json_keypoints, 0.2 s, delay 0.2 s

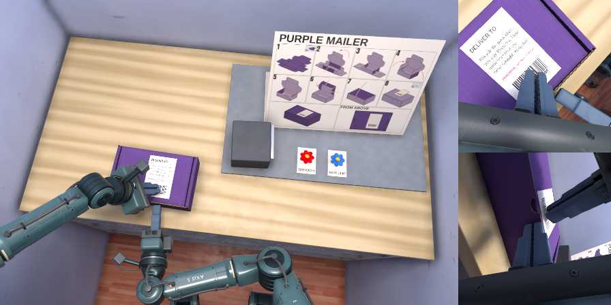R 429 180 64, 97 8 -24, 24 -1 97, 1. L 481 187 87, 21 -41 -89, -90 -43 -2, 4. Base. Camera 286 -24 1026, 31 1 -95, 3 -100 -1
{"right": {"points": [312.5, 170.7, 93.0, 426.0, 179.9, 53.8, 431.1, 179.7, 74.3]}, "left": {"points": [455.4, 236.4, 193.6, 470.1, 182.2, 86.8, 491.6, 192.6, 87.2]}, "base": [0.0, 0.0, 0.000]}

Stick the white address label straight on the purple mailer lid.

{"right": {"points": [289.4, 126.9, 153.0, 398.2, 136.6, 95.0, 412.7, 135.9, 153.2]}, "left": {"points": [455.8, 287.9, 264.7, 453.8, 226.1, 157.6, 507.9, 252.2, 158.4]}, "base": [0.1, 0.1, 0.000]}
